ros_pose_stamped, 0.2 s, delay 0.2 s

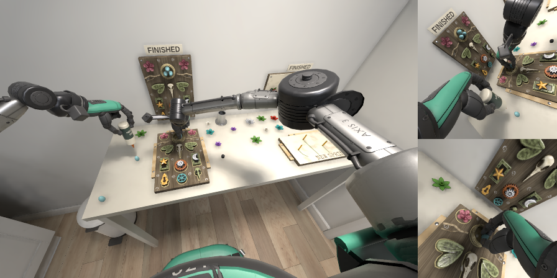R 591 14 46, -2 0 -100, 100 0 -2, 8, tips 15 35 125, 24 56 126, 6 60 125, -10 41 61, -21 40 55. L 542 197 162, 9 -7 -99, -75 65 -11, 28, tips 15 -25 124, 24 -68 125, 6 -68 125, -10 -43 55, -22 -42 51. Base. Head -12 42. Camera 111 -17 498, 68 -15 -72, -21 -98 1
right_pose: {position: {x: 0.5915, y: 0.0143, z: 0.0463}, orientation: {x: -0.706, y: -0.708, z: 0.004, w: 0.008}}
right_gripper: {position: 0.0081}
right_thumb: {thumb_x: 0.0152, thumb_y: 0.0349, thumb_z: 0.1247}
right_index: {index_x: 0.0241, index_y: 0.0558, index_z: 0.1259}
right_middle: {middle_x: 0.0063, middle_y: 0.0602, middle_z: 0.1255}
right_ring: {ring_x: -0.0097, ring_y: 0.0407, ring_z: 0.0611}
right_little: {little_x: -0.0213, little_y: 0.0402, little_z: 0.0554}
left_pose: {position: {x: 0.5415, y: 0.1970, z: 0.1617}, orientation: {x: -0.417, y: 0.907, z: -0.051, w: 0.023}}
left_gripper: {position: 0.0277}
left_thumb: {thumb_x: 0.0148, thumb_y: -0.0253, thumb_z: 0.1240}
left_index: {index_x: 0.0238, index_y: -0.0676, index_z: 0.1252}
left_middle: {middle_x: 0.0059, middle_y: -0.0685, middle_z: 0.1252}
left_ring: {ring_x: -0.0099, ring_y: -0.0430, ring_z: 0.0555}
left_little: {little_x: -0.0217, little_y: -0.0417, little_z: 0.0510}
base: {forward: 0.0000, left: 0.0000, turn_left: 0.000}
head: {pan: -0.210, tilt: 0.736}

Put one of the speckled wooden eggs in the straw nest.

right_pose: {position: {x: 0.5915, y: 0.0141, z: 0.0461}, orientation: {x: -0.706, y: -0.708, z: 0.004, w: 0.008}}
right_gripper: {position: 0.0077}
right_thumb: {thumb_x: 0.0147, thumb_y: 0.0343, thumb_z: 0.1247}
right_index: {index_x: 0.0242, index_y: 0.0558, index_z: 0.1258}
right_ring: {ring_x: -0.0099, ring_y: 0.0402, ring_z: 0.0617}
right_little: {little_x: -0.0210, little_y: 0.0402, little_z: 0.0555}
left_pose: {position: {x: 0.5414, y: 0.1969, z: 0.1622}, orientation: {x: -0.417, y: 0.907, z: -0.051, w: 0.024}}
left_gripper: {position: 0.0129}
left_thumb: {thumb_x: 0.0148, thumb_y: -0.0343, thumb_z: 0.1222}
left_index: {index_x: 0.0223, index_y: -0.0629, index_z: 0.1243}
left_middle: {middle_x: 0.0059, middle_y: -0.0651, middle_z: 0.1241}
left_ring: {ring_x: -0.0100, ring_y: -0.0432, ring_z: 0.0551}
left_little: {little_x: -0.0211, little_y: -0.0408, little_z: 0.0518}
base: {forward: -0.0002, left: 0.0000, turn_left: 0.000}
head: {pan: -0.210, tilt: 0.734}
